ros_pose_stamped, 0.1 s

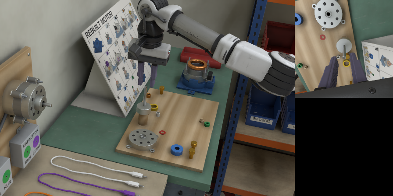R 776 178 161, 0 0 -100, 100 -8 0, 24. Camera 635 1193 737, 11 -84 -53, -98 -18 8
pose: {position: {x: 0.7758, y: 0.1776, z: 0.1610}, orientation: {x: -0.736, y: -0.677, z: -0.001, w: 0.000}}
gripper: {position: 0.0241}

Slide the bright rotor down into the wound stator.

pose: {position: {x: 0.7759, y: 0.1776, z: 0.1429}, orientation: {x: -0.736, y: -0.677, z: -0.001, w: 0.000}}
